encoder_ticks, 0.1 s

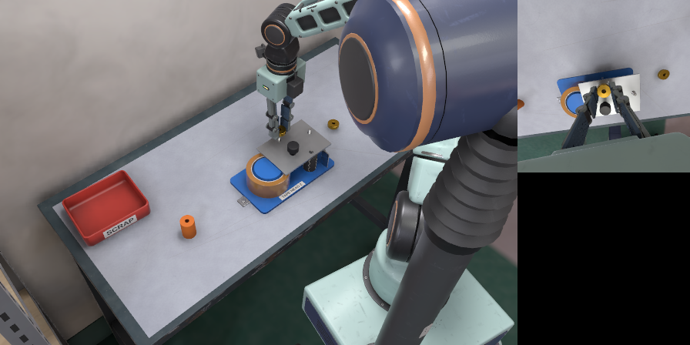R joints 44 45 56 105 -46 56 -165, 513 -27 109, 0 -1 -100, 31 -95 1, 27. Torso joints 354. Base. Camera -235 428 997, 56 -30 -77, -47 -88 0
2545,2563,2683,3242,1525,2681,168,27,354,0,0,2048

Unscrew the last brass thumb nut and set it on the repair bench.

2546,2558,2672,3186,1556,2716,196,17,354,0,0,2048
